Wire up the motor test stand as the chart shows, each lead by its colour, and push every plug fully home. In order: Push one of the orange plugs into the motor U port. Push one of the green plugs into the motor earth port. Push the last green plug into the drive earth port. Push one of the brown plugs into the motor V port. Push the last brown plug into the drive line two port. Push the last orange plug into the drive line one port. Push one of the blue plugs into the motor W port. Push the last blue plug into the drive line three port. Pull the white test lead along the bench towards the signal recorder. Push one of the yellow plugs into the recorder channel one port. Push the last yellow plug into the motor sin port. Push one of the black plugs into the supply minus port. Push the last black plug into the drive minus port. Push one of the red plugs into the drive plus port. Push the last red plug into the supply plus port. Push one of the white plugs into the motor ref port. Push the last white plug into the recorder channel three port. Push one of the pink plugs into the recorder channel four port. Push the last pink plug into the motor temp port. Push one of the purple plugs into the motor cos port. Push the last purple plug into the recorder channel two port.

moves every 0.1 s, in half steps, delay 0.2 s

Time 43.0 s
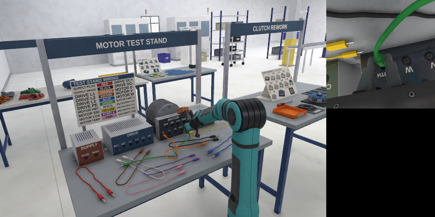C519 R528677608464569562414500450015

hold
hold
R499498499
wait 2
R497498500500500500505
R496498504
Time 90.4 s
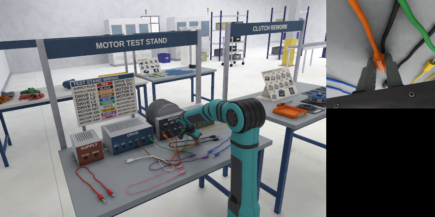C519 R547686583539587531439500579024

R500498497
hold
hold
hold
hold
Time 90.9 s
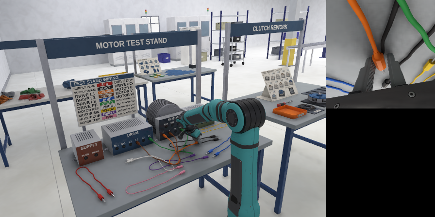C519 R547686583540586531438500579023

R499496499
R496494496
R493492493501500499500
R492492491
hold
R496496496501500499500
hold
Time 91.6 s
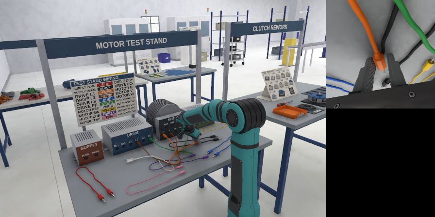C519 R546685582540586532438500579023

R500498497501500499477
hold
hold
hold
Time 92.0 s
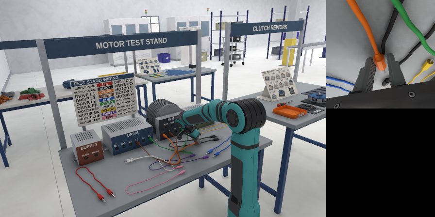C519 R546685582541585532438500579016

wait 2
R500484500
R499466499500498500500
R488438495500492500500
R472414490500482500500
